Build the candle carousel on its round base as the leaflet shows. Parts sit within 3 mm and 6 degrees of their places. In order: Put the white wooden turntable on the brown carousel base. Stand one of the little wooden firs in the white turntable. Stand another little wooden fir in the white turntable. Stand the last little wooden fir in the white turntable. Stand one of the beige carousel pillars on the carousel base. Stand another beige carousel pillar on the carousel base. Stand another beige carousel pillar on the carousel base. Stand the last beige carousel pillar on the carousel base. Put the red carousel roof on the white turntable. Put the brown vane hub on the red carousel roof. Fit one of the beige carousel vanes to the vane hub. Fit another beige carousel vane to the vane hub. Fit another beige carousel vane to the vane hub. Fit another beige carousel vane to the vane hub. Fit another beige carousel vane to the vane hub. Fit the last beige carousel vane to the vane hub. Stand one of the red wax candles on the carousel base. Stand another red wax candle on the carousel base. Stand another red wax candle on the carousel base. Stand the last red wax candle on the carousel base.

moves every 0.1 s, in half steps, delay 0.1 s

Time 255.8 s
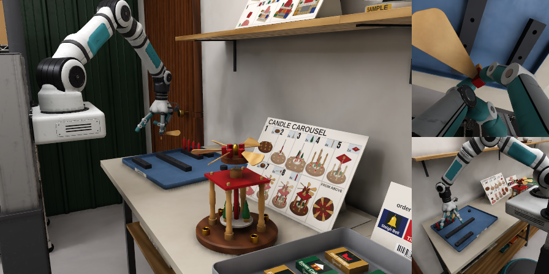C513 R446587679494600496402494518158t500528598i511497646m569594630r431595629l487497647e417461608

R516432435496572497500
R518432435496572497500
R519432433496572497500
R521436431497572496500
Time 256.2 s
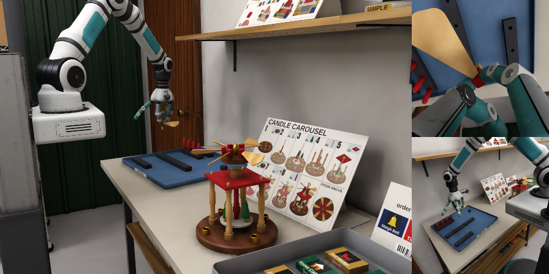C513 R450572665495600497426498567158t500528598i511497646m569594630r431595629l487497647e415448595

R523438428497572496500
R526442426497572496500
R530448423497572496500
R536454421497572496500
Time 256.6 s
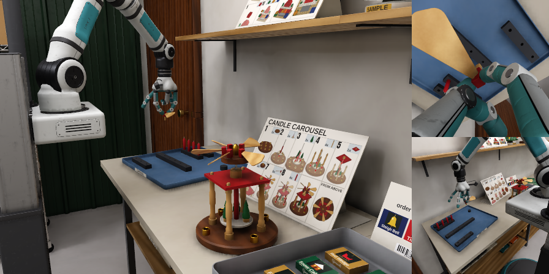C513 R456560650497600499472500596158t500528598i511497646m569594630r431595629l487497647e412439580

R539456418498572498500
R545462413498572498500
R548468409500572498500
R554474404499572496500
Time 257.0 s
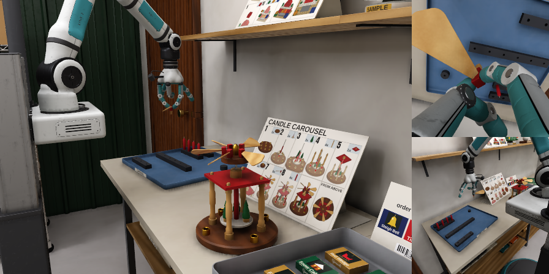C513 R466552631498600500527500596158t500528598i511497646m569594630r431595629l487497647e409434568

R559480401499572496500
R563484399500572498500
R563484397500570498500
R563484397500570498500
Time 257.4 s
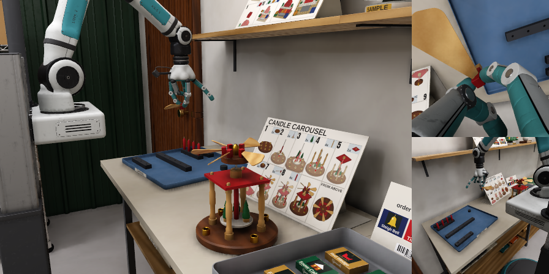C513 R480548609500600502574499568158t500528598i511497646m569594630r431595629l487497647e409432559

R563484397502572498500
R565484398502572498500
R565486398502572498500
R565486396502572500500
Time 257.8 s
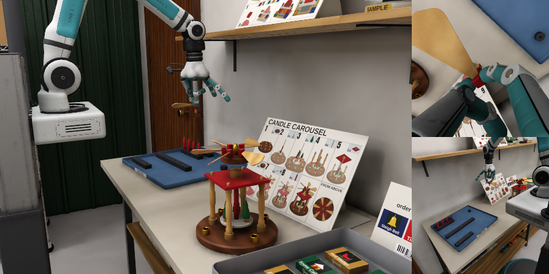C513 R494545587502600503598498519158t500528598i511497646m569594630r431595629l487497647e411432554

R565484396502572500500
R565486398502572500500
R565486398502570500500
R565484398504570499500
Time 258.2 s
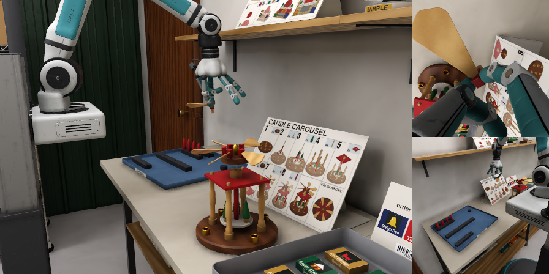C513 R509542565503600504593499464158t500528598i511497646m569594630r431595629l487497647e417433549

R563484397504572499500
R561486399504572499500
R559486401504572499500
R550490408504572501500
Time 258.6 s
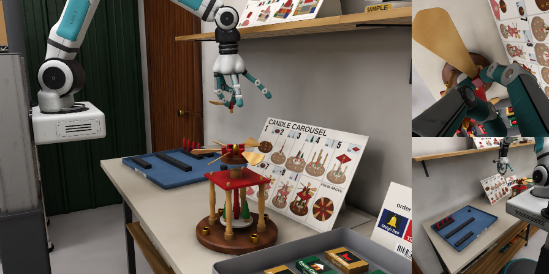C513 R523539543505600506561502420158t500528598i511497646m569594630r431595629l487497647e426437543

R537496416502572502500
R523500428503570504500
R514504438503570504500
R504508443503572506500
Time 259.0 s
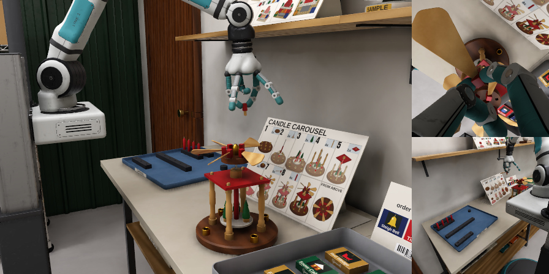C513 R529539527505600506510505401158t500528598i511497646m569594630r431595629l487497647e432440538

R499510448501572506500
R493514450501572506500
R490514453501572506500
R488514455499572506500
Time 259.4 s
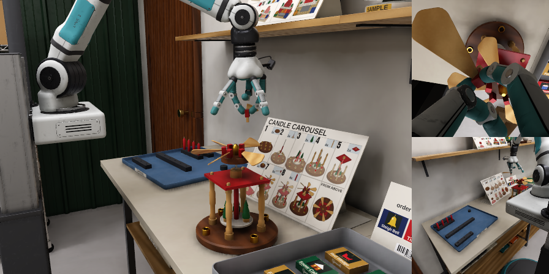C513 R528542515503600505456506410158t500528598i511497646m569594630r431595629l487497647e434442534

R486516457499572506500
R484518460499572506500
R483518460499572506500
R483516460497572506500
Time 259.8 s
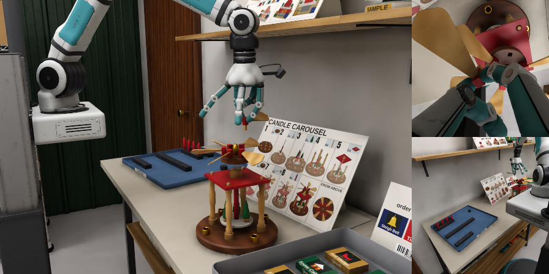C513 R526547506500600503415502447158t500528598i511497646m569594630r431595629l487497647e436443531

R482518458497572506500
R484522460497572504500
R491526461497568504500
R504534471496548503500
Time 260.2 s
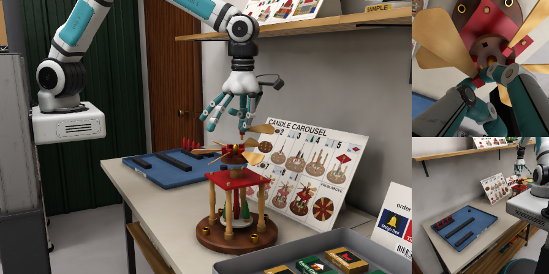C513 R523552497497600502400497498158t500528598i511497646m569594630r431595629l487497647e438446527

R514540484498526502500
R511526494
hold
R496498501498500498500
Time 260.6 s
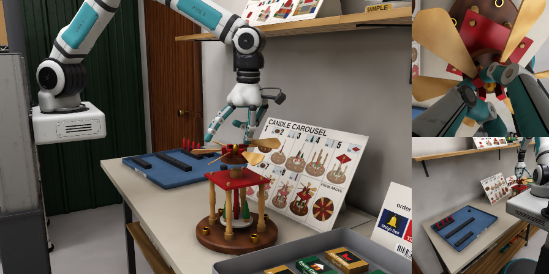C513 R526558495496600502401496509158t500528598i511497646m569594630r431595629l487497647e442449525

R496496501
hold
hold
hold
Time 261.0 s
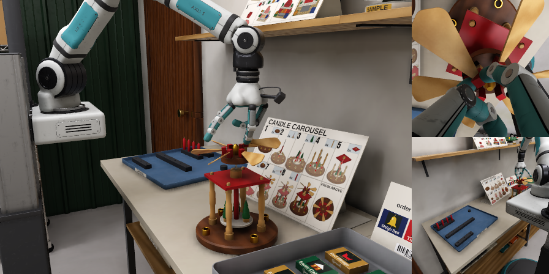C513 R525558495496600501401496510158t500528598i511497646m569594630r431595629l487497647e442449526

R496498503502500500500
hold
hold
hold
R498500502499498494500
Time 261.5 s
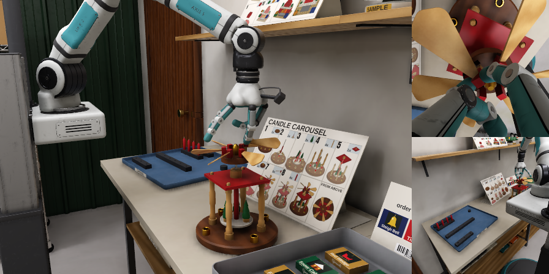C513 R525558495496600502401496510158t500528598i511497646m569594630r431595629l487497647e442449525

R498500502501496490500
hold
R498498500500498498500
hold
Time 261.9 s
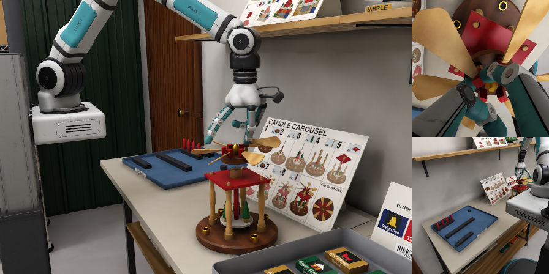C513 R525558495501600502400501508158t500528598i511497646m569594630r431595629l487497647e440448526

hold
R496500501499500496500
R496502501501498494500
R496504501
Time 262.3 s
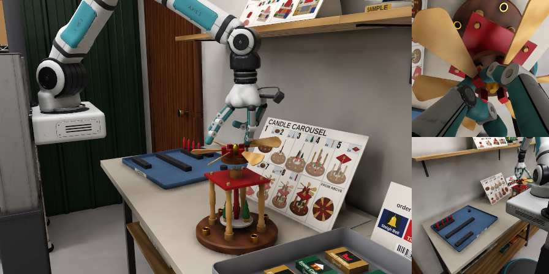C513 R526558496503600502400502507158t500528598i511497646m569594630r431595629l487497647e440447526

R498506500
R498508500
R498508500
hold
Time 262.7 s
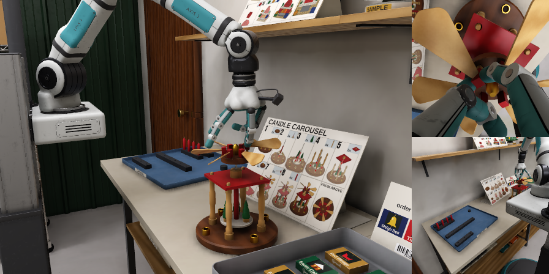C513 R526560496503600502400503506158t500528598i511497646m569594630r431595629l487497647e440448525

R496500501
hold
hold
R498502500
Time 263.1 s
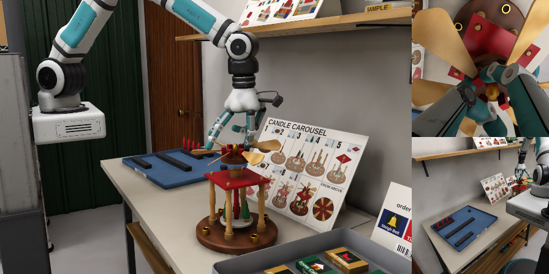C513 R526561496503600502400503506158t500528598i511497646m569594630r431595629l487497647e440448525

R498508500
R498510500500502500500
R498510500500504500500
R496506499500504498500
